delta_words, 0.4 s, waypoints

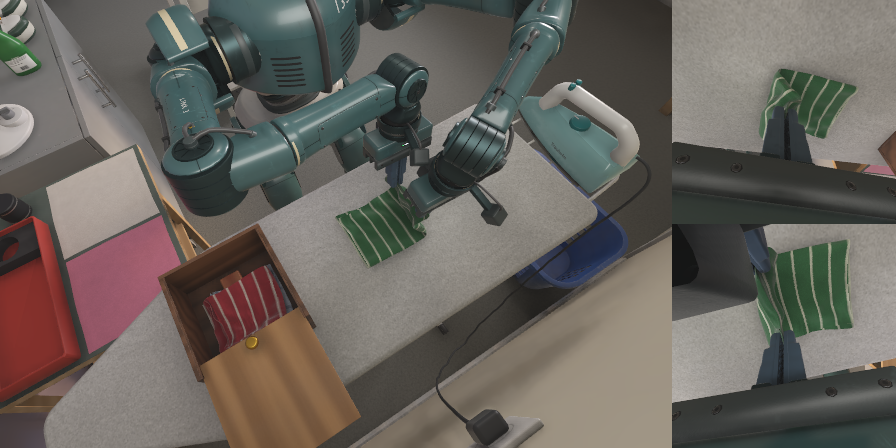R 78 592 385, 3 99 -16, -87 -5 -49, 3. L 126 589 317, -13 98 11, -86 -6 -50, 3. Base. Camera 813, -5 90 44, 100 6 0

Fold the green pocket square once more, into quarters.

R left 31 down 13 near 17 tipaway 0 close 3 L left 31 down 14 near 18 tipaway 0 open 3 B500500500
